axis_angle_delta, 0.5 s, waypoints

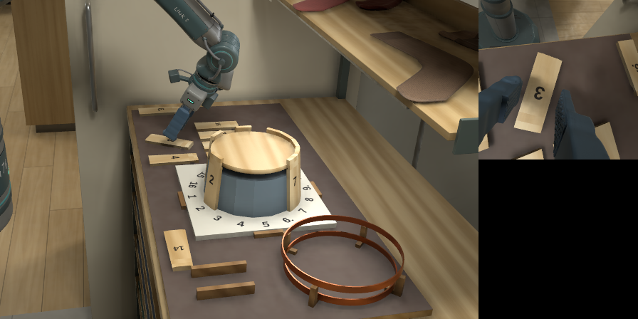R 574 127 61, -39 31 -87, 43 89 12, 46. Base. Camera 481 -1285 701, 16 87 -46, 99 -15 5

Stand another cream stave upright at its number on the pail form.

position: -0.3 -0.4 -2.9; rotation: 0.41 -0.91 0.00 1.8
base: 0.0 0.0 0.0
